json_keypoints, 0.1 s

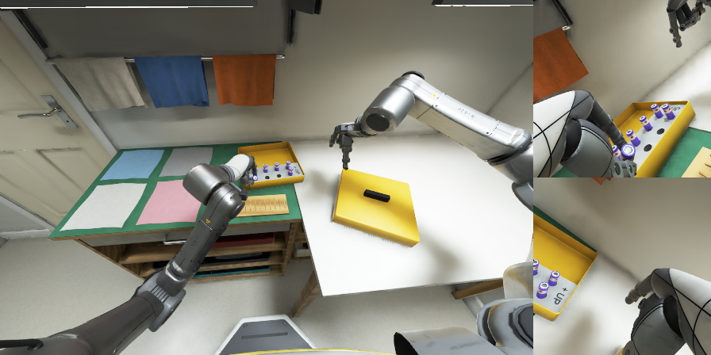R 612 -285 177, 0 0 -100, 100 0 0, 74, tips 9 -10 133, 17 112 134, 7 47 80, -11 44 71. L 577 13 116, 33 -26 -91, -84 36 -40, 5, tips 16 -35 134, 17 -64 136, 7 -48 68, -11 -46 61. Base. Head -4 45. Camera 136 -7 563, 70 -4 -71, -6 -100 0
{"right": {"points": [612.5, -284.8, 296.7, 565.4, -284.7, 176.8, 659.0, -284.6, 176.6], "thumb": [8.7, -10.1, 133.0], "index": [16.6, 112.3, 133.9], "middle": [6.6, 47.2, 80.5], "ring": [-10.8, 43.7, 71.4]}, "left": {"points": [538.3, 43.8, 225.3, 566.9, 17.4, 111.1, 588.0, 8.3, 121.3], "thumb": [16.0, -34.9, 134.1], "index": [17.2, -64.1, 135.8], "middle": [7.5, -48.4, 68.5], "ring": [-11.0, -45.9, 61.3]}, "base": [0.0, 0.0, 0.000], "head": [-0.064, 0.790]}

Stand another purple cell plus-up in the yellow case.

{"right": {"points": [612.4, -284.8, 297.1, 565.5, -284.8, 177.1, 659.0, -284.8, 177.0], "thumb": [8.8, -9.9, 133.1], "index": [16.6, 112.3, 133.8], "middle": [6.2, 46.9, 80.6], "ring": [-10.9, 43.3, 71.8]}, "left": {"points": [551.5, 38.6, 227.7, 578.7, 2.7, 116.0, 596.6, -2.0, 123.7], "thumb": [18.0, -48.4, 130.1], "index": [19.1, -50.9, 130.9], "middle": [7.4, -48.3, 67.8], "ring": [-11.0, -46.9, 60.4]}}
